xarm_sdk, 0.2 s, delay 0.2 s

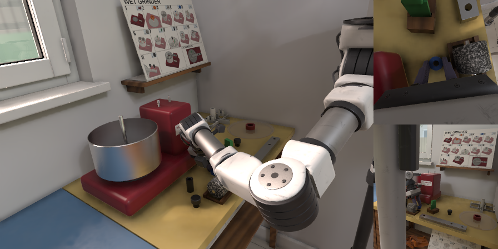R 616 -86 15, -16 -41 -90, -93 37 0, 32. Base. Camera 447 638 498, 31 -87 -38, -95 -30 -8
arm.set_servo_cartesian([616.5, -85.7, 15.3, -180.0, -26.2, -111.6])
arm.set_gripper_position(251)
base.move(0.0, 0.0, 0.0)

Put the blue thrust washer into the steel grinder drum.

arm.set_servo_cartesian([633.8, -75.2, 67.9, -179.9, -26.2, -106.6])
arm.set_gripper_position(160)
base.move(0.1, 0.0, 0.0)
